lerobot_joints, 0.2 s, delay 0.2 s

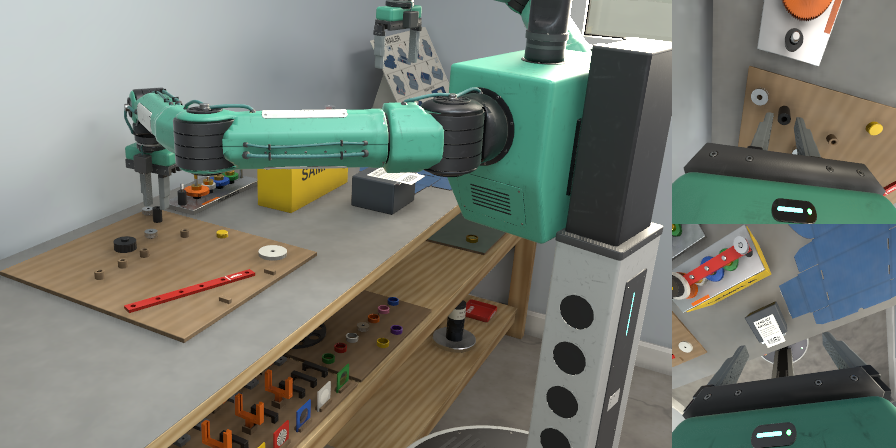R joints 121 34 -92 106 -61 98 -106, 488 -111 1185, 0 0 -100, 0 -100 0, 110. L joints 89 52 -93 74 90 -86 -49, 688 427 914, 1 -1 -100, -95 -32 0, 32. Torso joints 598. Base. Camera -630 1278 1496, 63 -68 -38, -72 -69 3
{"right_j1.pos": 121.3, "right_j2.pos": 34.1, "right_j3.pos": -91.9, "right_j4.pos": 106.0, "right_j5.pos": -60.7, "right_j6.pos": 97.7, "right_j7.pos": -106.4, "right_grip.pos": 100, "left_j1.pos": 88.6, "left_j2.pos": 51.6, "left_j3.pos": -92.6, "left_j4.pos": 74.1, "left_j5.pos": 90.2, "left_j6.pos": -85.5, "left_j7.pos": -49.0, "left_grip.pos": 29, "t1.pos": 598.0, "forward.pos": 0.0, "left.pos": 0.0, "turn_left.pos": 0.0}

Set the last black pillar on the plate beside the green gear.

{"right_j1.pos": 121.3, "right_j2.pos": 34.1, "right_j3.pos": -91.9, "right_j4.pos": 106.0, "right_j5.pos": -60.7, "right_j6.pos": 97.7, "right_j7.pos": -106.4, "right_grip.pos": 100, "left_j1.pos": 86.7, "left_j2.pos": 51.4, "left_j3.pos": -92.6, "left_j4.pos": 73.8, "left_j5.pos": 89.7, "left_j6.pos": -83.9, "left_j7.pos": -48.6, "left_grip.pos": 0, "t1.pos": 598.1, "forward.pos": 0.1, "left.pos": 0.0, "turn_left.pos": 0.0}
